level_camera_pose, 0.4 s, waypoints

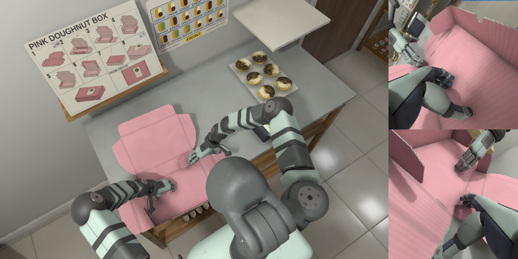R -23 1157 514, 14 99 5, -94 14 -32, 81, tips 13 -31 89, 18 110 90, 4 111 91, -10 111 88. L -208 1169 354, -13 99 -7, -82 -15 -55, 63, tips 13 -3 105, 18 -82 104, 3 -74 105, -10 -76 102. Base. Camera 1987, -6 86 50, 100 7 0
R494789379514599505406514468081t500500500i500500500m500500500r500500500 L448792338487599493418485445063t500500500i500500500m500500500r500500500 B500500500

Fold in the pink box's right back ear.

R505781380514599503408514463081t500512509i500486510m500486509r500487510 L448794338485598491418483445064i500510502m499488501r500499500
